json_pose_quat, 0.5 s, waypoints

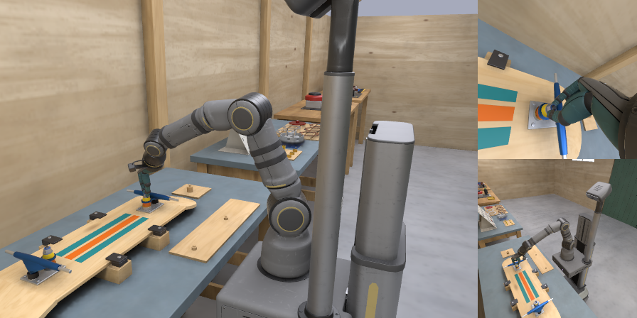R 543 -58 110, 0 0 -100, 81 -59 0, 3, tips 12 28 104, 13 50 105, 6 38 53. Base. Camera -159 841 559, 37 -88 -29, -92 -39 1
{"arm": {"position": [0.543, -0.058, 0.110], "rotation": [0.001, 0.891, 0.455, 0.000], "gripper": 0.003, "thumb": [0.012, 0.028, 0.104], "index": [0.013, 0.050, 0.105], "middle": [0.006, 0.038, 0.053]}, "base": [0.000, 0.000, 0.000]}

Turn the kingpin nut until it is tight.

{"arm": {"position": [0.541, -0.058, 0.111], "rotation": [0.000, 0.891, 0.454, -0.001], "gripper": 0.005, "thumb": [0.012, 0.027, 0.104], "index": [0.013, 0.051, 0.105]}}
